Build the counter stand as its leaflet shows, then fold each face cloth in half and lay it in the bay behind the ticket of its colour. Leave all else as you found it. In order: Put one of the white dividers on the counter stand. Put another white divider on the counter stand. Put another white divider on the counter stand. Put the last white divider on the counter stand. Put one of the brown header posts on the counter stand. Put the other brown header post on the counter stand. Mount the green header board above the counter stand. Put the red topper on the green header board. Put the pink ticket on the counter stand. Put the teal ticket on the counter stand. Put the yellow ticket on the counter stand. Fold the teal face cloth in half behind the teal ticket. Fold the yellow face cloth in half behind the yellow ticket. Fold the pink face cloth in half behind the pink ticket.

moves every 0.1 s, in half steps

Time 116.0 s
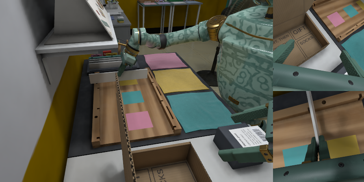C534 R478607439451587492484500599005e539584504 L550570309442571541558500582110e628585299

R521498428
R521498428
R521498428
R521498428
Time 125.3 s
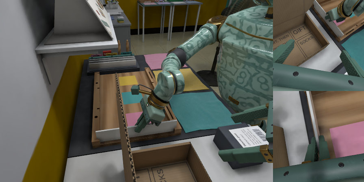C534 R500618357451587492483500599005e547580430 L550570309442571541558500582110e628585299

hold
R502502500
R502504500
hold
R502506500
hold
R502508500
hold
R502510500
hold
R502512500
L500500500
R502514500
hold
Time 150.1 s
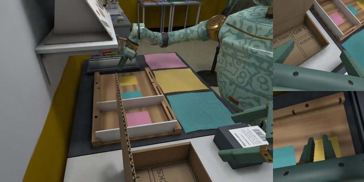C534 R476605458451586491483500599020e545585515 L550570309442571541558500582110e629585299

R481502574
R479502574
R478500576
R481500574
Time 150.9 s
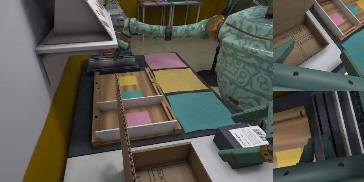C534 R467606491451587491483500599020e555579530 L550570309442571541558500582110e628585299

R483508568
R485512560
R489512547
R493508533
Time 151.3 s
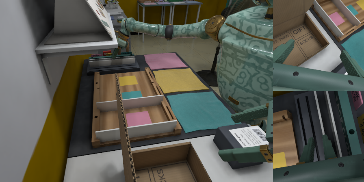C534 R464609504452587492483500598020e557578532 L550570309442571541558500582110e628585298

R497506518
hold
hold
hold
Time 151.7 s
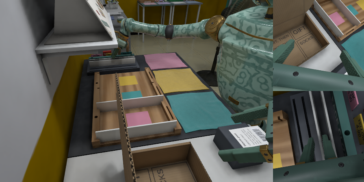C534 R463610506451587492483500599020e557578532 L550570309442571541558500582110e628585298

R500504500
R498512500
R496520499500500502500
R494526499
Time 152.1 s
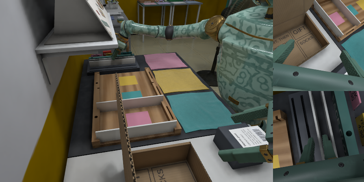C534 R462613506451587492483500599020e557579532 L550570309442571541558500582110e628585298

R496530499
R496528499
R496522499
R498516500
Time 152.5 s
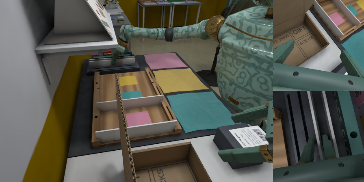C534 R461619506451587492483500599020e557582531 L550570309442571541558500582110e628585298

hold
hold
R502498500498502502480
hold
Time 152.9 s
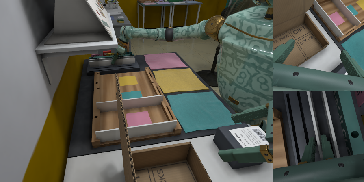C534 R461620506450586492484500599005e557582531 L550570309442571541558500582110e628585298

R500498500500500500500
hold
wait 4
R502496500
R502490500
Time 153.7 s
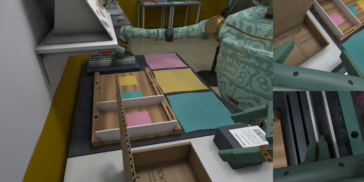C534 R461619506450586492483500599005e557582531 L550570309442571541558500582110e628585299

R500484500
R500482500
R502482500
R502478500
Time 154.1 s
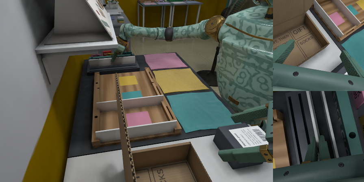C534 R461616506450586492483500599005e557581531 L550570309442571541558500582110e628585298

R502476500
R502476500
R500478500
R500480498
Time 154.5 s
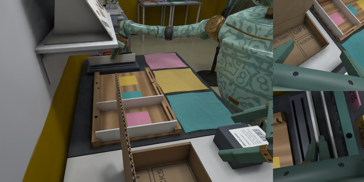C534 R461611506450586492484500599005e556580531 L550570309442571541558500582110e628585298

R502486500
R502488498
R506492489
R510494477
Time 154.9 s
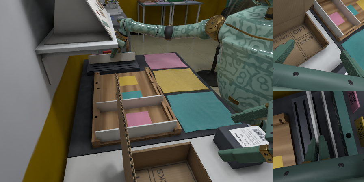C534 R462609505450586492484500599005e556579531 L550570309442571541558500582110e628585298

R516496462
R520496448
R523496443
R524496439
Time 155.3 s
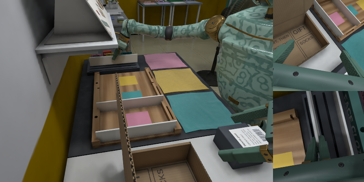C534 R465608494450586492484500599005e555580530 L550570309442571541558500582110e628585298

R524498437
R524498437
R526498437
R526498437
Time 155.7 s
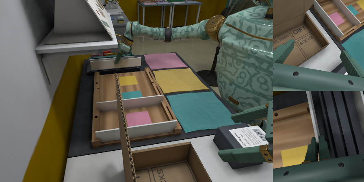C534 R471608480450586492484500599005e553582527 L550570309442571541558500582110e628585298

R524496437
R524498435
R524500435
R526500437
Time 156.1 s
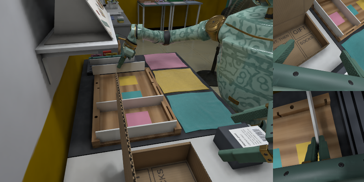C534 R476608466450586492484500599005e549585521 L550570309442571541558500582110e628585298

R526502439
R524502437
R524504437
R526504437
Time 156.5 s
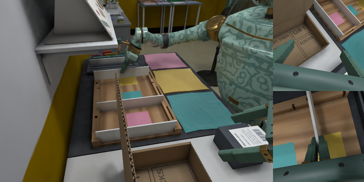C534 R481609452450586492484500599005e545588513 L550570309442571541558500582110e628585298

R523504441e487518455
R520502446
R519504458
R512502472
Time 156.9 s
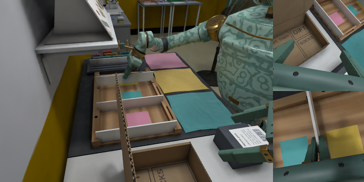C534 R485611440450586492484500599005e542591505 L550570309442571541558500582110e629585299

R506500485
hold
hold
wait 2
R502500502
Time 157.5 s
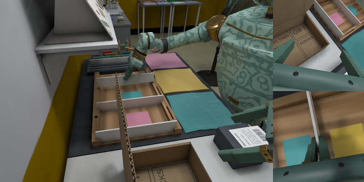C534 R486611438450586492484500599005e542591503 L550570309442571541558500582110e629585299

R501502504
R502504502
hold
R502502500
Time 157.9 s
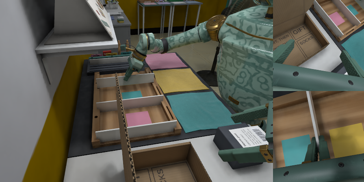C534 R486612438450586492484500599005e542591504 L550570309442571541558500582110e629585299

R502504500
R500504500
R500504500
R502504500
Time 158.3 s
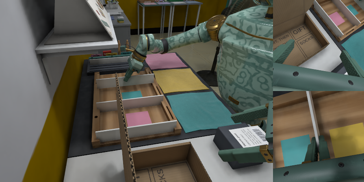C534 R486613438450586492484500599005e542592504 L550570309442571541558500582110e629585299

R502506502
R502508502
R502506500
R502506500
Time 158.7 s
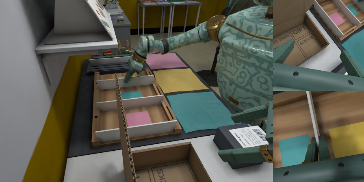C534 R486615438450586492484500599005e543593504 L550570309442571541558500582110e629585299

R500508500
R500508500
R502506500
R502504500
